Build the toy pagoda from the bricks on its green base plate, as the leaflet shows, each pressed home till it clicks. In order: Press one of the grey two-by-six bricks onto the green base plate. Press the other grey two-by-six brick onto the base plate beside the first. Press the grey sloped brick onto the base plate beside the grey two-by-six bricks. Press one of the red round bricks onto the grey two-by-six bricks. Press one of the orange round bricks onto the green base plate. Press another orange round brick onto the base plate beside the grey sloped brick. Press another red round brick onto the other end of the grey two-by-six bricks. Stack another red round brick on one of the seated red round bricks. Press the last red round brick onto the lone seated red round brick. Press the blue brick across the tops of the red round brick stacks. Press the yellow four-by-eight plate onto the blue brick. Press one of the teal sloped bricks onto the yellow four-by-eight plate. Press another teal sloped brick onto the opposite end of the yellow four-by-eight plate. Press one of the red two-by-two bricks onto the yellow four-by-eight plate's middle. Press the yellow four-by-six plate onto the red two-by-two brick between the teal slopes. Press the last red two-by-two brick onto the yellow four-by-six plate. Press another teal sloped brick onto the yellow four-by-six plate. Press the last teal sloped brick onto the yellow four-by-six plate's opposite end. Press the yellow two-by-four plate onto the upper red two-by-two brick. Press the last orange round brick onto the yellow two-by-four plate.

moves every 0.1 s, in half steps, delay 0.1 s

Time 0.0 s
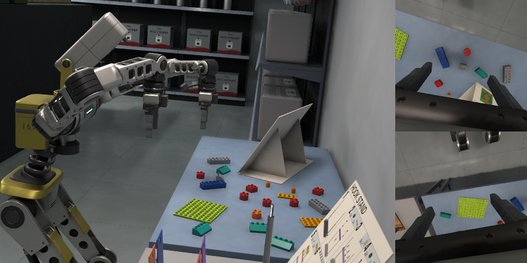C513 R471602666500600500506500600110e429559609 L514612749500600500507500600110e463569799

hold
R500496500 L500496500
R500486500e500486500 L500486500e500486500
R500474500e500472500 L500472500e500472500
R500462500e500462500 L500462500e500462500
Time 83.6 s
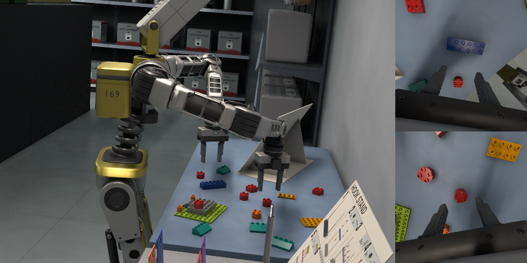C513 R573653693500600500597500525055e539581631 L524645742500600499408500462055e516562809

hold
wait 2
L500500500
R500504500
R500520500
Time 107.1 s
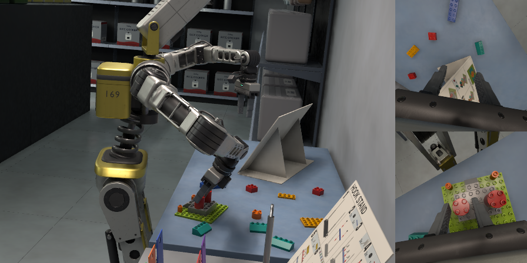C513 R512653662454586520540500592042e512582588 L553602761500600500457500590055e506551816

hold
hold
R502472499e503482497 L488522487e502500499
R508446500500504500540 L476548471e507508496
R536442503499520498540 L463574456e513520494
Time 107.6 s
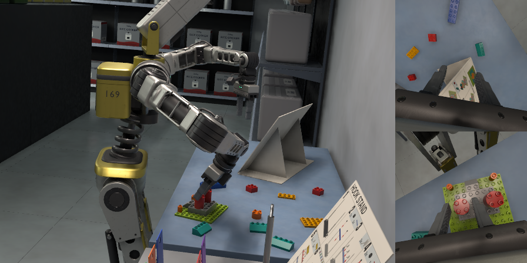C513 R513647662454587521541500591057e512578587 L550607758500600500457500590055e507552816

R565450503497538497531 L454592446
R584466504497552497500 L449598441
R588484505497558497500 L448598439
R588496505497562495500 L448600439
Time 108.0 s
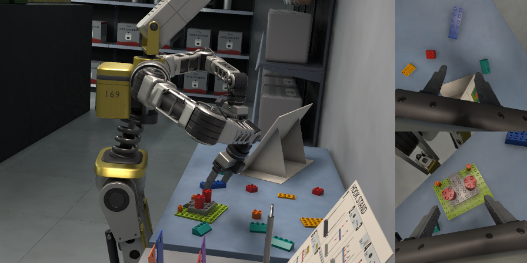C513 R529640663466588533570500571088e511575585 L540628745500600501457499590055e513560811

R584500504495564495500 L451598441
R581502501495564497500 L454590444
R579504501495566497500 L458580451
R577506500493566498500e510494506 L470558465e522534465
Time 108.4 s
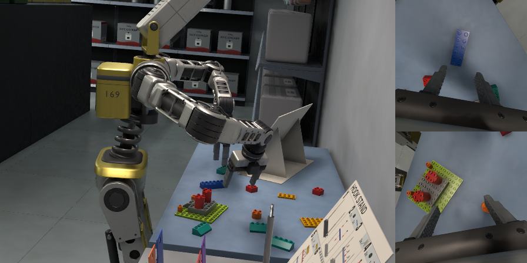C513 R545640663484590541594500535088e511574585 L531646734500600500457500590055e520569804

R575504500493566498500e512492507 L480536479
R574504499494566500500e518498514 L491518490
R572504499494566500500e521502517
R572504497494568500500e524500520
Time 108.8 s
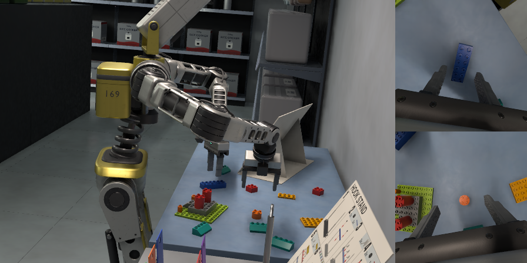C513 R564641663508592537598500480088e515574588 L527653730500600500457500590055e523575798

R571504495494568502500
R571504495495568503500
R571504495495566503500
R573504495495566503500
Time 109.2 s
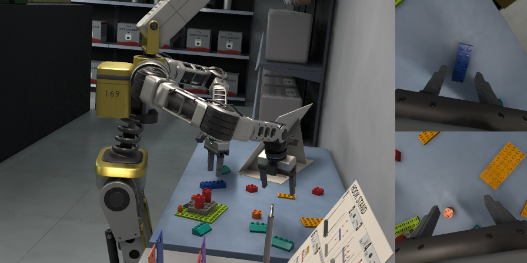C513 R578642662521594527579500439088e520574592 L527653730500600500457500590055e523574798

R575504494495566505500
R579504495497564505500 L500500500
R581504495497564505500
R581504495497560505500
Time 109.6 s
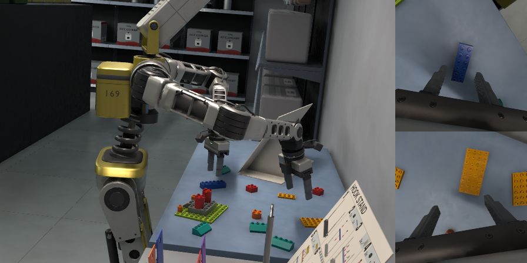C513 R597643661527596511535500406088e531576606 L527653730500600500457500590055e523574798

R582502496497552505500
R567502496499538502500
R545502498501524502500
R522502498500512500500
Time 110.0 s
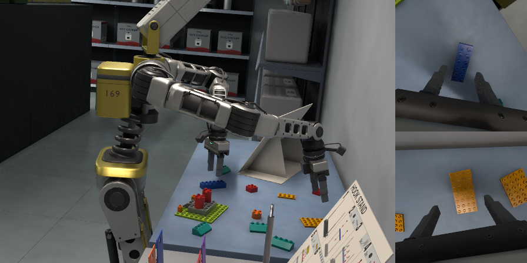C513 R610643660526597502507500400088e537577618 L527653730500600500457500590055e523574798

hold
hold
hold
L500520500
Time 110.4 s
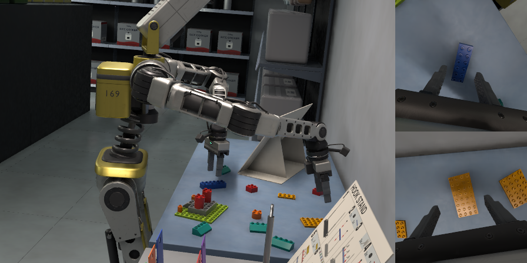C513 R612644660526597501504500400088e538577622 L527653730500600500457500590055e523574798

L498540501
L498548501
L500544500
L500534500
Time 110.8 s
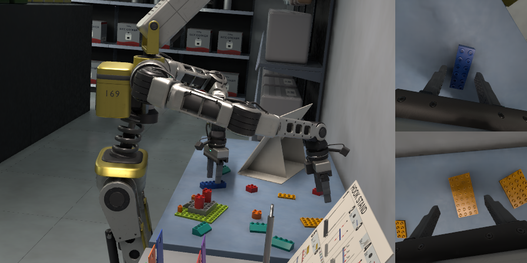C513 R612644660526597501504500400088e538577622 L527662730500600500457500590055e523580797

L500522500
L500512500
hold
hold
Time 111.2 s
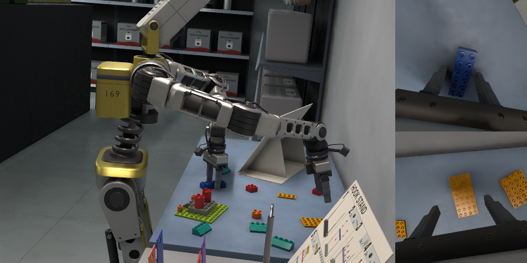C513 R612644660526597501504500400088e538577621 L527665730500600500457500590055e523582796

L500498500500502500460
L500498500500502500460
L500500500500500500465
hold
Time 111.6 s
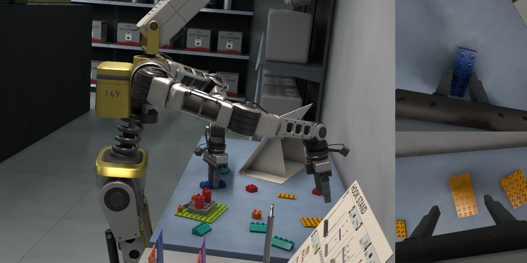C513 R612644660526597501504500400088e538577621 L527665730500600500457500590030e523581796

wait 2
L499474496
L498448486500498500500
L493436452500486500500
L486438419500474500500
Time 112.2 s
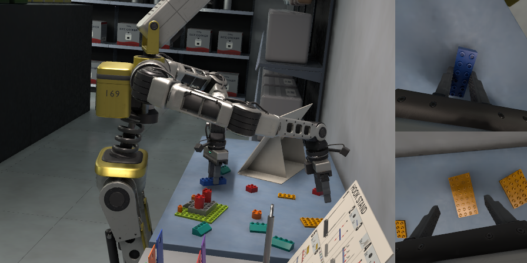C513 R612644660526597501504500400088e538577622 L526658728500600500455500589030e525578794

L483448399500466500500
L481460393500460500500
L479468392500456500500e531510394
L481472391500454500500e523510392
